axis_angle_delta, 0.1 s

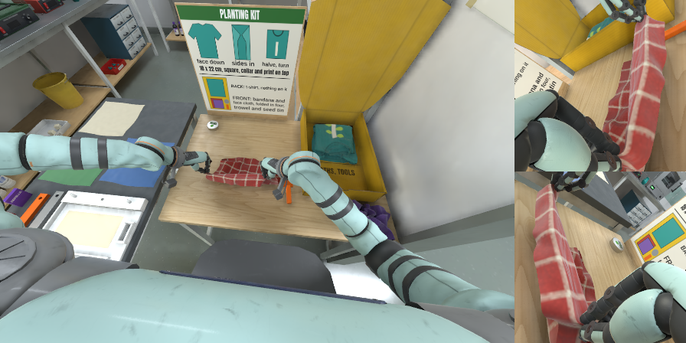R 399 14 911, 6 6 -100, 70 71 9, 0, tips 13 33 105, 19 42 105, 3 43 105. L 398 231 911, 6 -6 -100, -69 72 -9, 0, tips 12 -32 105, 18 -42 105, 4 -41 105. Base. Head 7 55. Camera 89 10 1439, 52 7 -85, 12 -99 -1

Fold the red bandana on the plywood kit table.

right position: -1.9 0.0 -1.4; rotation: -0.66 0.52 0.54 0.9; thumb: 0.1 1.2 -0.4; index: -0.2 -0.8 -0.3; middle: 0.0 -0.3 -0.1
left position: -1.9 0.1 -1.5; rotation: 0.53 0.85 0.00 0.7; thumb: 0.2 -1.3 -0.4; index: -0.1 0.9 -0.3; middle: 0.0 0.3 -0.2
base: 0.0 0.0 0.0
